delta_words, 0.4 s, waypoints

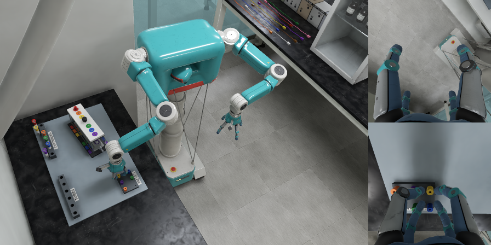R -203 1418 756, 0 100 0, 25 0 97, 30, tips 0 -22 123, 21 0 123, 0 21 123, -22 0 123. L 373 1331 1014, 0 100 0, -90 0 -44, 126, tips 0 73 123, 73 0 123, 0 -73 123, -73 0 123. Base. Camera 1483, 7 79 61, 100 -9 0

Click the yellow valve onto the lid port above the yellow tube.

R left 1 down 5 away 1 tipaway 0 close 1t500500500i500500500m500500501r500500500 L right 0 B500500500
